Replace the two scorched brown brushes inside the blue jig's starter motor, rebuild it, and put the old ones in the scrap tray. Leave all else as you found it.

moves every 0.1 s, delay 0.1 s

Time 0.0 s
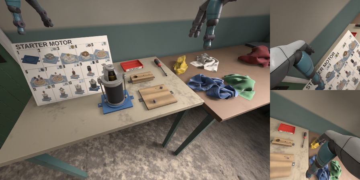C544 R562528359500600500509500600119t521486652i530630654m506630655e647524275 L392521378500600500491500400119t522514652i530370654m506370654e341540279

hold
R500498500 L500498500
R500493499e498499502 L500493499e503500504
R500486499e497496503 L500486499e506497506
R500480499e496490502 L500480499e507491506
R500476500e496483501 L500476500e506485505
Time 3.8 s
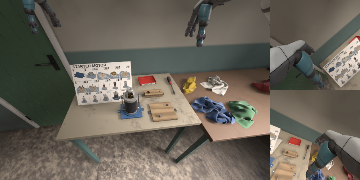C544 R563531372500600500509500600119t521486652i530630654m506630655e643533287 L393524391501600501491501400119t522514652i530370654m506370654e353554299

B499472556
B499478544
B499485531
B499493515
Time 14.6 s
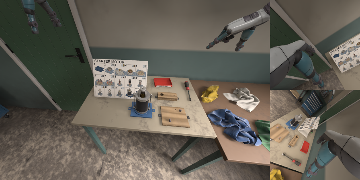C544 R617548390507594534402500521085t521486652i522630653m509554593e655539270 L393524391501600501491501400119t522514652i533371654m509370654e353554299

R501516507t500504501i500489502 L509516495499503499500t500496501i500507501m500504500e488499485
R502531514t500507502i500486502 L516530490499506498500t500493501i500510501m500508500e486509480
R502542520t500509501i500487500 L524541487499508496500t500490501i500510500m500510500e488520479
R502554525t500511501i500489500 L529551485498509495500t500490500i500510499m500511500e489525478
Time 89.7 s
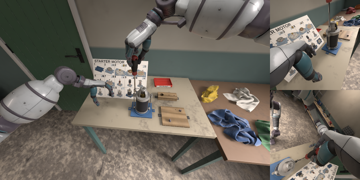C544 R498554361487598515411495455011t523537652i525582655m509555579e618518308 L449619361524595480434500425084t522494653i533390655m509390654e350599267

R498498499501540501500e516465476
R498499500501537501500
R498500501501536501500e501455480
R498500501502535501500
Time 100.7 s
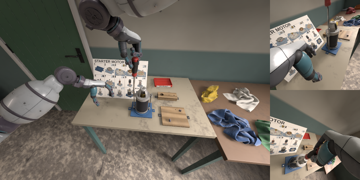C544 R496558363520598492551496586011t523537652i525582655m509555579e573467305 L449619361524595480434501425084t522494653i534390655m509390654e350599268

R502503498500437501500e574514484
R503503497500439501500
R504503498500442501500e573530484
R503503498500448501500e561531485
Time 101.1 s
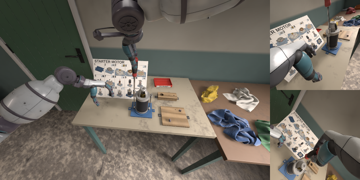C544 R497558363519598510469497595011t523537652i525582655m509555579e601475299 L449619361524595480434501424084t522494653i533390655m509390654e350599268

R502503499500455501500
R501503499500460501500e539529491
R502503499499463501500
R503503500499465501500
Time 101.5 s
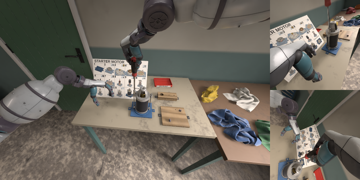C544 R497557362510598519422496562011t523537652i525582655m509555579e617485295 L449619361524595480434500424084t522494653i533390655m509390654e350599268

R503503500499466501500
R502503500499467501500
R501503500499466500500e509540512
R501503500499465500500
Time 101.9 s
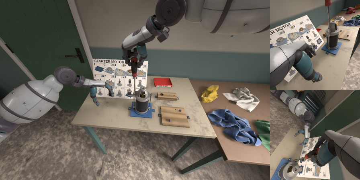C544 R497557362500598522402496520011t523537652i525582654m509555579e624500297 L449619361523595480434500425084t522494653i534390655m509390654e350599268

R501503500499464500500e497540518
R501503500498462499500
R501503500498457499500e478534527
R501502500498453499500
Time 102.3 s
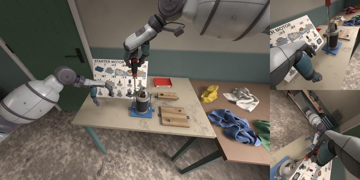C544 R497557362490598518406496468011t523537652i524582654m509555579e621515306 L449619361523595480434500425084t522494653i533390655m509390654e350599268

R500502500499463500500e475520522
hold
R500496499499495499500
R501489498499500499500
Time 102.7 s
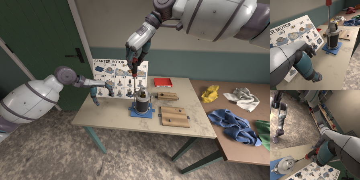C544 R497557361484598514421496439011t523537652i525582655m509555579e615520310 L449619361524595480434500425084t522494653i533390655m509390654e351599267

R500487500500514499500e508487492
R498493501500533499500e523478479
R499497500500544500500e528469473
R499497499501543501500
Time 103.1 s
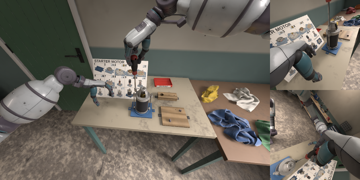C544 R497554361490598516407497464011t523537652i525582655m509555579e618516307 L449619361524595480434500425084t522494653i533390655m509390654e350599267

R499498499501540501500e513462476
R498501501501538501500
R498500502501536501500e499454479
R498498501502534500500
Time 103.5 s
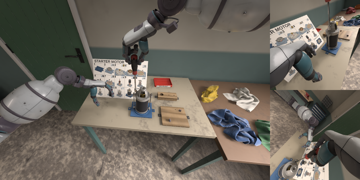C544 R497554362500598519402496519011t523537652i525582655m509555579e623501298 L449619361524595480434500425084t522494653i534390655m509390654e350599267

R499499500502534500500
R499499500501534500500e485471495
R499500500501536500500e486494508
R499501502501538500500e484510519
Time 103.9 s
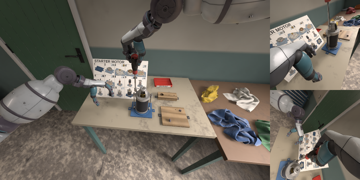C544 R497554362509598517421497562011t523537652i525582655m509555579e619484294 L449619361524595480434500425084t522494653i534390655m509390654e350599268

R498502503501540500500e476504521
R498500503501545500500
R497499501501551499500e446472517
R497499501501556498500e434468517
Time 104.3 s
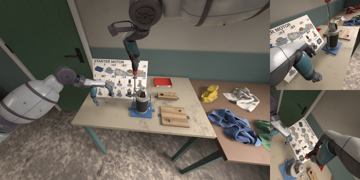C544 R497555362516598508470497595011t523537652i525582655m509555579e609485300 L449619361523595480434500425084t522494653i534390655m509390654e350599267

R497500502501559498500
R498500503501562498500e428483519
R500502503500563498500e428484514
R500501502500563498500e434490511
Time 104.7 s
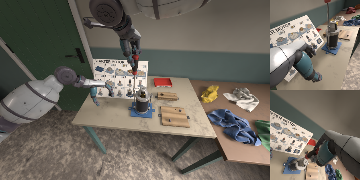C544 R497555363517598493550498586011t523537652i525582655m509555579e584476308 L449619361523595480434500425084t522494653i533390655m509390654e351599268

R500500501500563498500
R500501500500563498500e458513515
R501501501500562498500e467514513
R501501501499554498500t506541482e476510509
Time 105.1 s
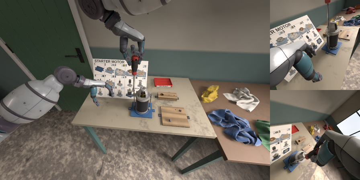C544 R497556363505598482599498516011t523537652i525582655m509555579e563476313 L449619361523595480434500425084t522494653i534390655m509390654e351599268

R501502501499543499500e484506505
R500500500499534499500
R500501499499531500500e492499500
R500499500500523500500e489488494
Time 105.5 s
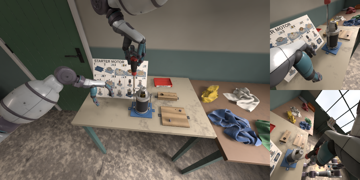C544 R496556363495598480591496458011t524537652i525582655m509555579e556478315 L449619361524595480434500425084t522494653i534390655m509390654e350599267

R500499501500512500500
hold
R500500500
hold
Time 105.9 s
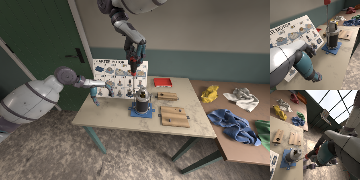C544 R496557363492598481583496444011t524537652i525582655m509555579e554476314 L449619361524595480434500425084t522494653i533390655m509390654e350599268

hold
hold
hold
R500503500499500500500
R501506500498500500500
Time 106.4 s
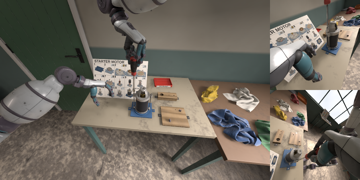C544 R496557363492598481583496444011t524537652i525582655m509555579e554476314 L449619361524595480434500425084t522494653i533390655m509390654e350599267

R501508500
R501508500499496500500e498502501
R500506500500476500500e494496498
R499506499500453500500e497489493
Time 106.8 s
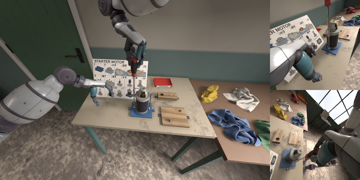C544 R496558363492598479584495445011t524537652i525582654m509555579e553477315 L449619361524595480434500425084t522494653i533390655m509390654e350599267

R498505499500440500500e505484490
R499505499500437499500e515482487
R500504499501437499500e527483486
R501504498501437500500e537484484
